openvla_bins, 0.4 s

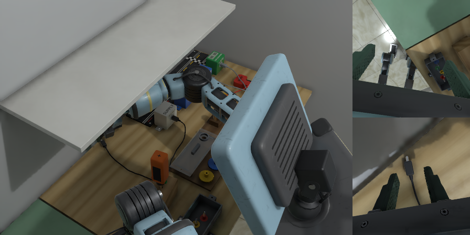R -262 68 1401, -17 46 87, 86 -36 36, 41. L -67 308 841, 0 72 70, -24 -68 70, 110. Base. Camera 1083, 0 -72 -70

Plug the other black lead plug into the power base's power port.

126 141 146 128 129 129 94 128 128 128 128 128 128 255 128 128 128
